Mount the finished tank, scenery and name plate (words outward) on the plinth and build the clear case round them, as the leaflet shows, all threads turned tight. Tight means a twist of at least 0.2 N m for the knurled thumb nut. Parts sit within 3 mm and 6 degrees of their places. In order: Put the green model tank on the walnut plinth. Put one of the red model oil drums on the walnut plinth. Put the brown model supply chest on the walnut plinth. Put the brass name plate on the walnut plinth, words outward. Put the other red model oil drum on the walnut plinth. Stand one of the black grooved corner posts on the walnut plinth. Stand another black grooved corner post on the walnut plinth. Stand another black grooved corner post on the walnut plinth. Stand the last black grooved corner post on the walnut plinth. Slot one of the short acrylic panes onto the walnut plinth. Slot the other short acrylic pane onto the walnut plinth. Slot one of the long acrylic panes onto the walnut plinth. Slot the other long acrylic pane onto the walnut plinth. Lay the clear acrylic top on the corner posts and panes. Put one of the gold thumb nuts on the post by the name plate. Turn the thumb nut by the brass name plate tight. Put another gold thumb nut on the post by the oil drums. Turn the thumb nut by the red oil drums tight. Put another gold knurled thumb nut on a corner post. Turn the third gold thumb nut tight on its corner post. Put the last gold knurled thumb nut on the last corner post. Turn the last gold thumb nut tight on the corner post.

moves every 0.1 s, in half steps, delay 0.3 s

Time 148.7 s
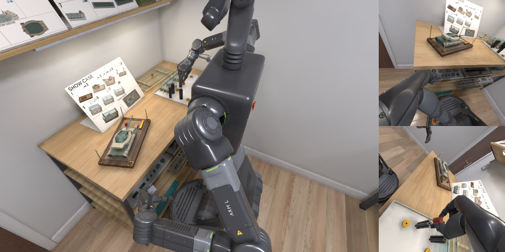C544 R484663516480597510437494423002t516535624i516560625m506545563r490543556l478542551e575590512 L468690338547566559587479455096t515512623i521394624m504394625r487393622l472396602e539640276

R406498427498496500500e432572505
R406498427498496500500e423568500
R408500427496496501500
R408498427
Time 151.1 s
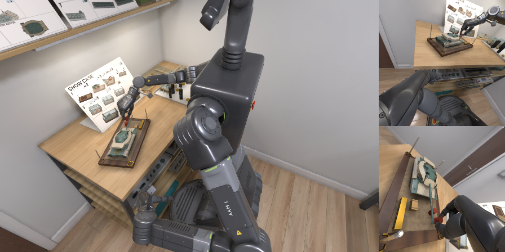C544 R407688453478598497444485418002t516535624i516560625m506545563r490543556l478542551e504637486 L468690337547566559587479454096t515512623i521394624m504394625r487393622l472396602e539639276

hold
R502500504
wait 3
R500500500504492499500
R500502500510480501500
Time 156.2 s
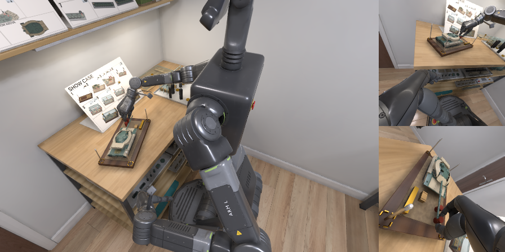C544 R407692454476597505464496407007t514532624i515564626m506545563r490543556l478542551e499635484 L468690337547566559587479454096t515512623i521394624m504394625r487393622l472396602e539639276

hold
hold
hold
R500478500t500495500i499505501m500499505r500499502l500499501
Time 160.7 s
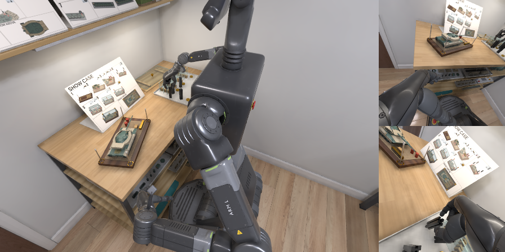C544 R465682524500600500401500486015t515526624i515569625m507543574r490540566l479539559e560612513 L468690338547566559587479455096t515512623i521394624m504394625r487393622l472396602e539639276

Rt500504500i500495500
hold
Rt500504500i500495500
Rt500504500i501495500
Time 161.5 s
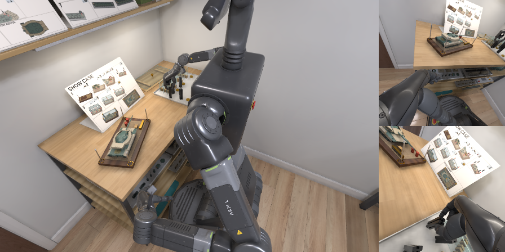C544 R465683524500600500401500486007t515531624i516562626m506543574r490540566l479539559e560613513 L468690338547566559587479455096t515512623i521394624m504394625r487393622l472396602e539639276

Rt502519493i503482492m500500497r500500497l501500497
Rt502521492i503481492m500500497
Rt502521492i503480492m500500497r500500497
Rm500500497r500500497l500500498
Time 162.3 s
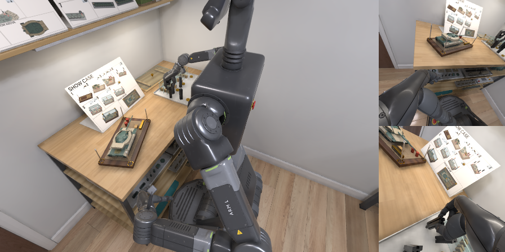C544 R465683524500600500401500486004t515533624i518560625m507544570r491540561l479539555e560613513 L469690338547566559587479454096t515512623i521394624m504394625r487393622l472396602e539639276

hold
Rm500500499
Rl501499500
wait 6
R498488500
R498474500
R496438501
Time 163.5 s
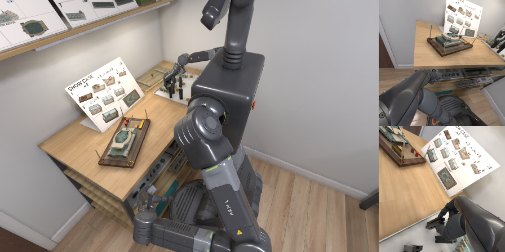C544 R465683524500600500401500486004t515533624i518560625m507544566r490540558l479538554e560613513 L468690338547566559587479454096t515512623i521394624m504394625r487393622l472396602e539639276

R498408498
R498388500
R496388497498498500500
R490400481498490500500
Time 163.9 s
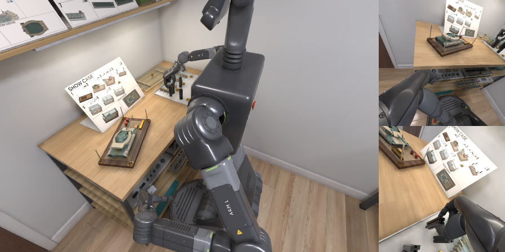C544 R465677524500600500401500486004t515533624i518560625m507544566r490540558l479538554e561610513 L468690338547566559587479454096t515512623i521394624m504394625r487393622l472396602e539639276

R481420460498480500500
R473452443500470498500
R465478432500464500500
R464496426500460500500
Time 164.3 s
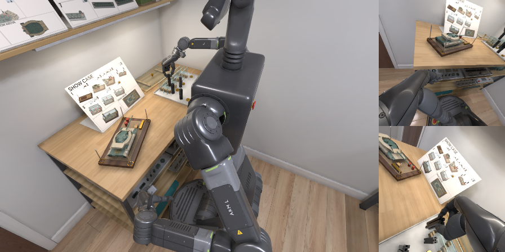C544 R464654522499600500402499482004t514533624i518560625m507544566r490540558l479538554e562603515 L469690338547566559587479455096t515512623i521394624m504394625r487393622l472396602e539639276

R464500426500460500500
R464500424498462500500
R466500426498462502500
R466498426498462502500
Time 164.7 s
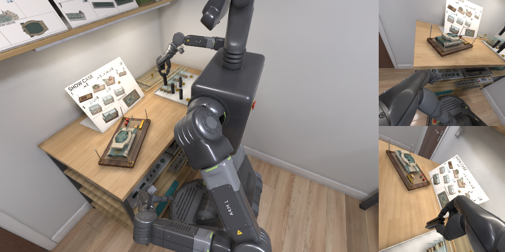C544 R459650510499600500408499462004t514533624i518560625m507544566r490540558l479538554e556607515 L468690338547566559587479455096t515512623i521394624m504394625r487393622l472396602e539639276

R465500428498460500500
R465500428500462500500
R464500426500462500500
R464498426498462502500
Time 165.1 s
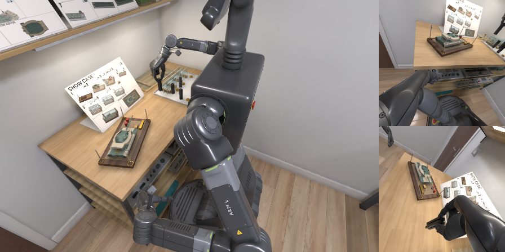C544 R452650495498600499421498438004t514533624i518560625m507544566r490540558l479538554e546613514 L468690338547566559587479454096t515512623i521394624m504394625r487393622l472396602e539639276

R467498428498462502500
R467500428498462500500
R467498428500462500500
R467500428500460500500
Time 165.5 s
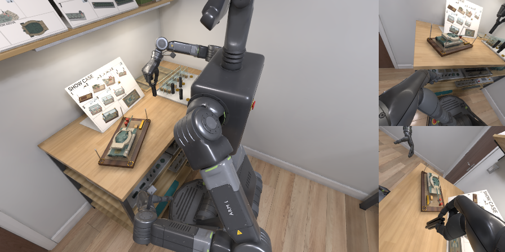C544 R446650480498600498441498420004t514533624i518560625m507544566r490540558l479538554e532618511 L468690338547566559587479454096t515512623i521394624m504394625r487393622l472396602e539639276

R467500432498462500500
R475508447498472500500
R484516466500482502500
R492514485
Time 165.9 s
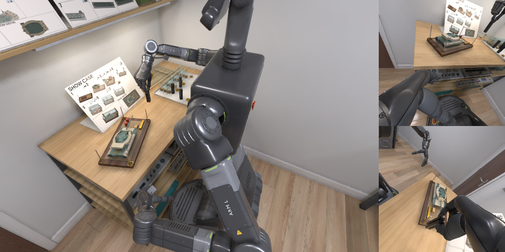C544 R438650464499600497468497405004t514533624i518560625m507544566r490540558l479538554e514620503 L468690337547566559587479454096t515512623i521394624m504394625r487393622l472396602e539639276

hold
hold
hold
hold
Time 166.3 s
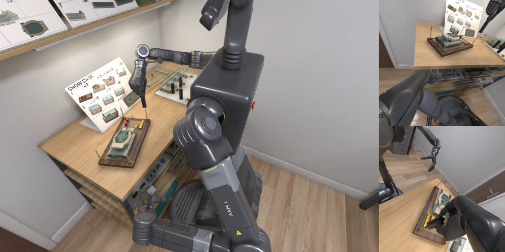C544 R435652457499600497479497402004t514533624i518560625m507544566r490540558l479538554e510622501 L468690337547566559587479454096t515512623i521394624m504394625r487393622l472396602e539639276

hold
hold
R500498502
hold
hold
R500500502
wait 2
R500502500
R500506498500502500500
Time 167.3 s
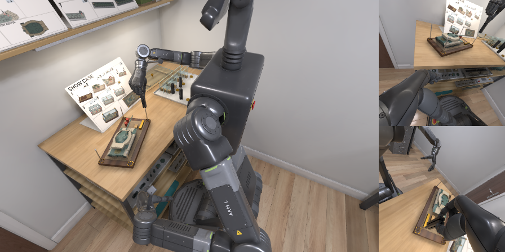C544 R436652458498600497479496402004t514533624i518560625m507544566r490540558l479538554e510622501 L468690337547566559587479454096t515512623i521394624m504394625r487393622l472396602e539639276

R500508498500504500500
R500510500
R498510502
R498510502
R498510500
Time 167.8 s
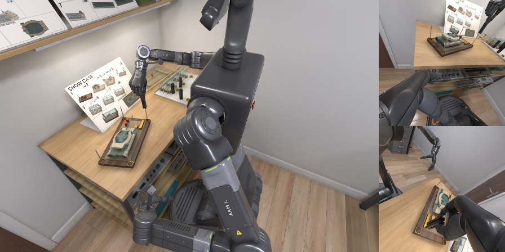C544 R436653457498600497477497403004t514533624i518560625m507544566r490540558l479538554e511622501 L468690337547566559587479454096t515512623i521394624m504394625r487393622l472396602e539639276

R500510500
R500508500
hold
hold
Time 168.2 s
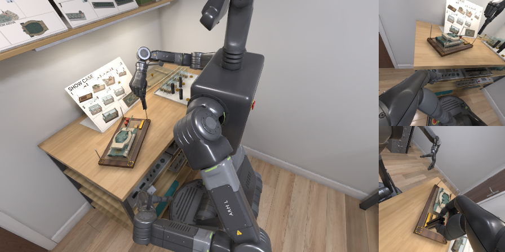C544 R436655457498600497477496403004t514533624i518560625m507544566r490540558l479538554e511623501 L468690337547566559587479454096t515512623i521394624m504394625r487393622l472396602e539639276

hold
R500524500
R500550500
R500568502
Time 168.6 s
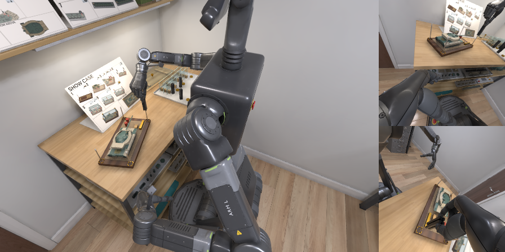C544 R436657457498600497477496403004t514533624i518560625m507544566r490540558l479538554e512623501 L468690337547566559587479454096t515512623i521394624m504394625r487393622l472396602e539639276

R498566502
R498564502
R500560500
R500540500
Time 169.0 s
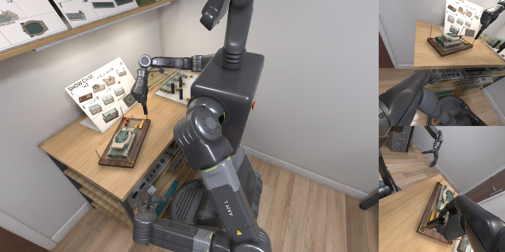C544 R436666457498600497477496403004t514533624i518560625m507544566r490540558l479538554e513627499 L468690337547566559587479454096t515512623i521394624m504394625r487393622l472396602e539639276

hold
hold
hold
R498500502
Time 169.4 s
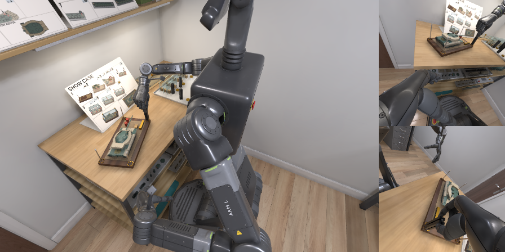C544 R436677457498600497477496403003t514533624i518559625m507544566r490540558l479538554e514631498 L468690337547566559587479454096t515512623i521394624m504394625r487393622l472396602e539639276

R498504502
R498506500
R498508500
R498508500
R498508502
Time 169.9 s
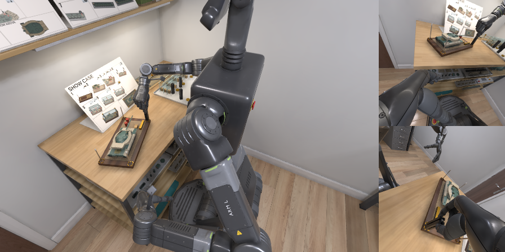C544 R436677457498600497477496403004t514533624i518559625m507544566r490540558l479538554e514631497 L468690337547566559587479454096t515512623i521394624m504394625r487393622l472396602e539639276

R498506502
hold
hold
Rt502510497i501490496l500500501
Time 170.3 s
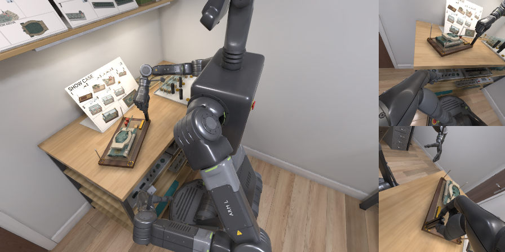C544 R436679457498600497477496403004t514533624i518559625m507544566r490540558l479538554e514631497 L468690337547566559587479454096t515512623i521394624m504394625r487393622l472396602e539639276

Rt501500500i500499500l500500501
Rt500499500i500501500l501500500
Rt500499500i500501500l501500500
Rt500498500i500502500
Rt500498500i500502500
R500500500t500495500i499506500m500500503r500500502l500500502
Rt500497500i497504499m500500506r500500504l500500503
Ri497503500m500500506r500499503
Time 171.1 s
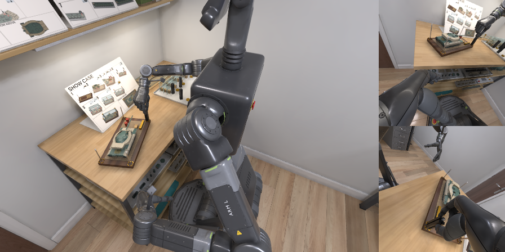C544 R436679457498600497477496403008t514530624i519563626m507544566r490540558l479538554e514632497 L468690337547566559587479454096t515512623i521394624m504394625r487393622l472396602e539639276

Ri498501500m500500505r500500502
Rr500500502l500500501
Rm500500502r500500502l500500501
Rr500500502
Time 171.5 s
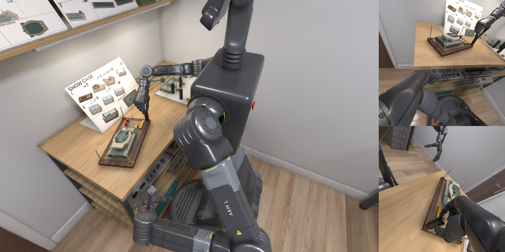C544 R436679457498600497477496403013t514527624i516567625m507543571r490539562l479538557e514632497 L468690337547566559587479454096t515512623i521394624m504394625r487393622l472396602e539639276

Rr500500502l501501501
hold
R498496500t501499501i500501500l500501501
R500476500r500501501
R503454506500502500500l500500501
R520442528500510500500
R541446553502520500500
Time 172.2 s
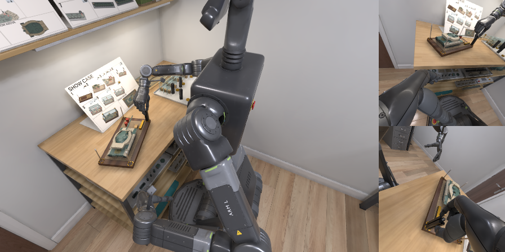C544 R436678457498600497477497403014t515526624i516568626m507543574r490540565l479539559e514631497 L468690337547566559587479454096t515512623i521394624m504394625r487393622l472396602e539639276

R560466577502528498500
R570486590500532498500
R572500594500534498500
R573502596500534498500
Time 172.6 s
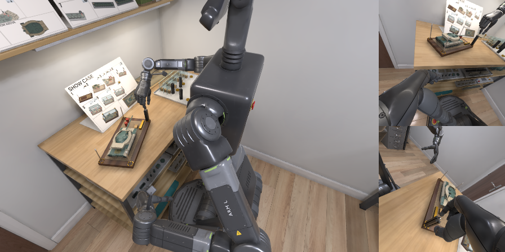C544 R439669462498600498471497404015t515526625i516568626m507543574r490540566l479539560e519627502 L468690337547566559586479454096t515512623i521394624m504394625r487393622l472396602e539639276

R570500592500534498500
R570500594502534498500
R570500594502534498500
R570500592502534498500
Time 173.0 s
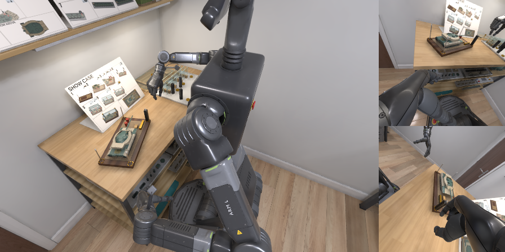C544 R455668483498600498447498415015t515526625i516568626m507543574r490540566l479539560e545620511 L468690338547566559587479454096t515512623i521394624m504394625r487393622l472396602e539639276

R570500594500534498500
R570502592500532498500
R568508590502532498500
R560520579502530498500
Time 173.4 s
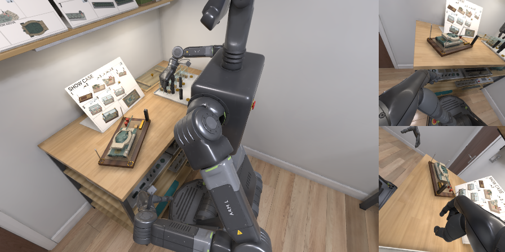C544 R468667499499600499430499428015t515526625i516568626m507543574r490540566l479539560e559611513 L468690338547566559587479454096t515512623i521394624m504394625r487393622l472396602e539639276

R537536550500520498500
R515548520
R500536502
R496514501502500500500
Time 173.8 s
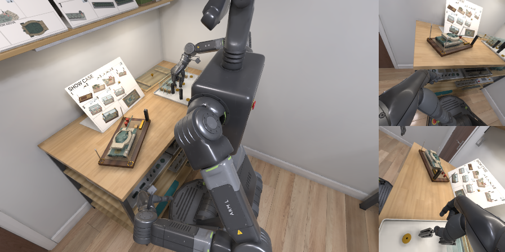C544 R482669517500600500416500446015t515526625i516568626m507543574r490540566l479539560e571599513 L469690338547566559587479455096t515512623i521394624m504394625r487393622l472396602e539639276

hold
hold
hold
hold
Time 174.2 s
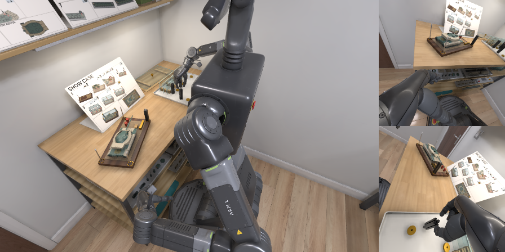C544 R484676520500600500414500449015t515526625i516568626m507543574r490540566l479539560e571600513 L468690338547566559587479455096t515512623i521394624m504394625r487393622l472396602e539639276

R498500498
R496500497
R496498497
R496498499
hold
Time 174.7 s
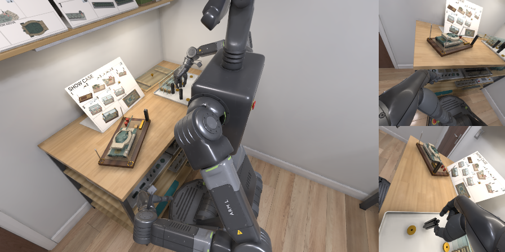C544 R484676520500600500414500449015t515526625i516568626m507543574r490540566l479539560e571600513 L469690338547566559587479455096t515512623i521394624m504394625r487393622l472396602e539639276

hold
R496514499500498500500
R496530499
R498536498500498500500
R498528500
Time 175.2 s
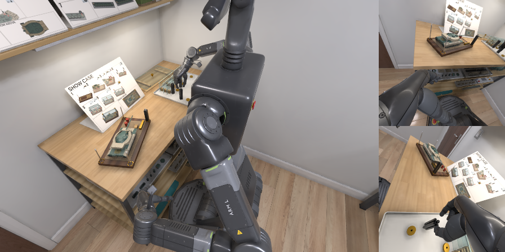C544 R484676520500600500414500449015t515526625i516568626m507543574r490540566l479539560e571600513 L468690338547566559587479455096t515512623i521394624m504394625r487393622l472396602e539639276

R498516498
hold
R498500500
hold
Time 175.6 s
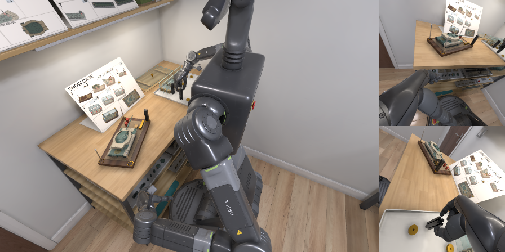C544 R484682520500600500415500448015t515526625i516568626m507543574r490540566l479539560e569604513 L468690338547566559587479455096t515512623i521394624m504394625r487393622l472396602e539639276

hold
Rt500507500i500495500
hold
Rt500507500i500495500
Rt500506500i500494500
Rt500506500i500494500
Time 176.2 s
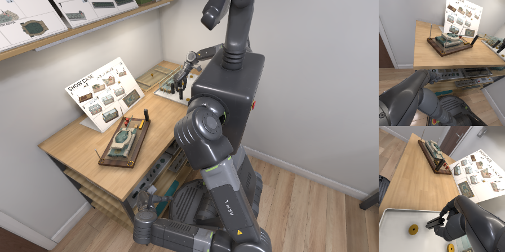C544 R484683520500600500415500448011t515529625i516566626m507543574r490540566l479539560e569604513 L469690338547566559587479455096t515512623i521394624m504394625r487393622l472396602e539639276

Rt500505498i500495498
Rt501513495i502488495m500500498r500500498l500500498
Rt502521491i503481492m500500497r500500497l501500497
Rt502522491i503480492m500500497
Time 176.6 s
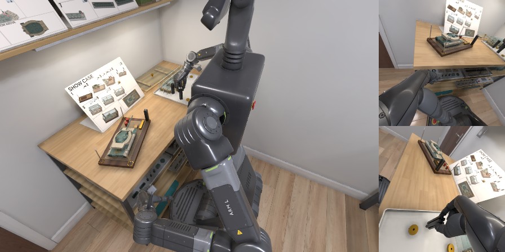C544 R484683520500600500415500448005t515533626i515562626m507543574r490540566l479539560e569604513 L469690338547566559587479455096t515512623i521394624m504394625r487393622l472396602e539639276

Rm500500497r500500497l501501497
Ri504480492m500500497r500500497
Rt502520492m500500497l500500498
Rm500500497r500500497l500500498
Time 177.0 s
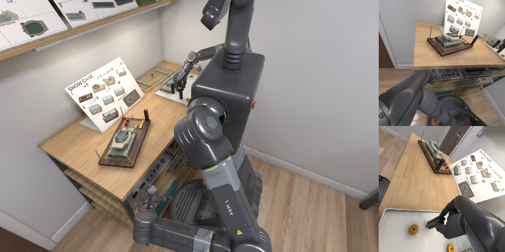C544 R484683520500600500415500448003t515535624i515562625m507544571r490540563l479539557e569604513 L468690338547566559587479455096t515512623i521394624m504394625r487393622l472396602e539639276

Rl501498499
Rm500500498
hold
hold
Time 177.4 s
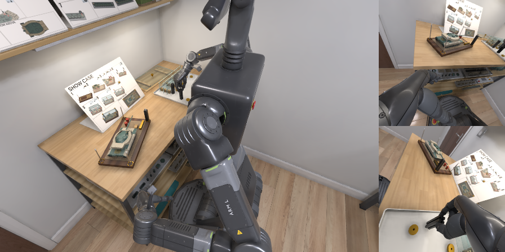C544 R484683520500600500415500448002t515535624i517562625m507544567r490540560l479540554e569604513 L468690338547566559587479455096t515512623i521394624m504394625r487393622l472396602e539639276

Rt503520493
hold
hold
hold
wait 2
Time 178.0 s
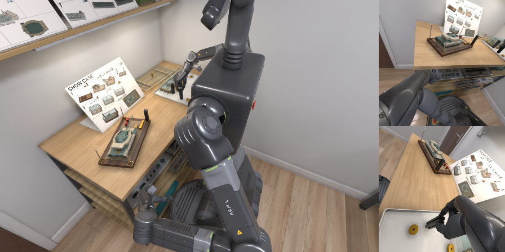C544 R484683520500600500415500448003t515535624i517561625m507544566r490540559l480538554e569604513 L468690338547566559587479455096t515512623i521394624m504394625r487393622l472396602e539639276

R498488498
R498470498
R496434501
R496402499
R498384498
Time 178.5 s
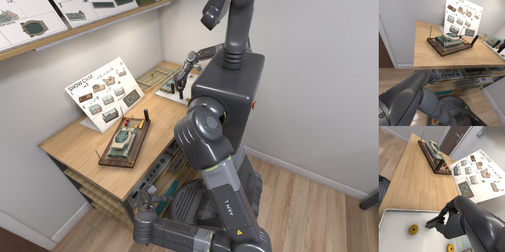C544 R484681520500600500415500448003t515535624i517561625m507544566r490540559l480538554e570603513 L468690338547566559587479455096t515512623i521394624m504394625r487393622l472396602e539639276

R495382495
R480402472500494500500
R459426447498488500500
R442458423498484500500
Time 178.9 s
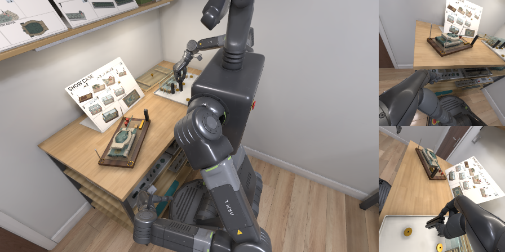C544 R484663520500600500415500448003t515535624i517561625m507544566r490540559l480538554e573595513 L469690338547566559587479454096t515512623i521394624m504394625r487393622l472396602e539639276

R432484412500484500500
R429498404500482500500
R429498402498482500500
R431498402498482500500e421556500
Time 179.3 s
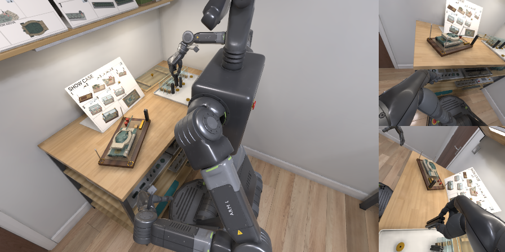C544 R476650508499600500419500441003t515535624i517561625m507544566r490540559l480538554e570596514 L469690338547566559587479455096t515512623i521394624m504394625r487393622l472396602e539639276

R431498402500482502500
R429498402500482502500
R429500400498482502500
R431500402498482500500
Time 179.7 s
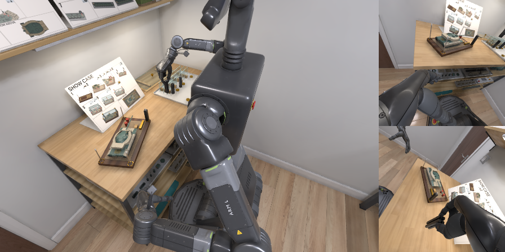C544 R462650489499600499427499431003t515535624i517561625m507544566r490540559l480538554e556610514 L468690338547566559587479454096t515512623i521394624m504394625r487393622l472396602e539639276

R435500401500482500500
R439498399500480502500
R447498396500480502500
R456498393498482502500
